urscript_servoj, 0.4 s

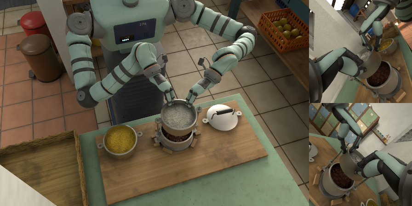R joints 75 22 -41 120 60 -129 105, 524 31 1002, 40 12 -91, 89 18 42, 0, tips 13 35 105, 20 45 106, 4 46 105. L joints 67 64 -35 111 104 -53 14, 553 99 1002, 18 -40 -90, -51 75 -43, 0, tips 13 -33 104, 18 -44 105, 3 -44 105. Torso joints 166. Base. Camera 1018 -171 1752, -55 16 -82, 28 96 0
servoj([1.3036, 0.3807, -0.7151, 2.0911, 1.0391, -2.2510, 1.8343]) # right
rq_move(255) # right
set_thumb([0.013, 0.035, 0.105]) # right
set_index([0.020, 0.045, 0.106]) # right
set_middle([0.004, 0.046, 0.105]) # right
servoj([1.1649, 1.1241, -0.6150, 1.9308, 1.8112, -0.9318, 0.2399]) # left
rq_move(255) # left
set_thumb([0.013, -0.033, 0.104]) # left
set_index([0.018, -0.044, 0.105]) # left
set_middle([0.003, -0.044, 0.105]) # left
set_torso([0.166])
set_base([0.000, 0.000, 0.0000])

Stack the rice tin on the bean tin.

servoj([1.2522, 0.4132, -0.7834, 2.0948, 0.9450, -2.1380, 1.8117]) # right
rq_move(253) # right
set_thumb([0.015, 0.056, 0.095]) # right
set_index([0.016, 0.029, 0.098]) # right
set_middle([0.004, 0.039, 0.102]) # right
servoj([1.0956, 1.1014, -0.6269, 1.9316, 1.7626, -0.8892, 0.1971]) # left
set_thumb([0.014, -0.051, 0.096]) # left
set_index([0.016, -0.029, 0.098]) # left
set_middle([0.004, -0.037, 0.102]) # left
set_base([0.000, 0.000, 0.0003])
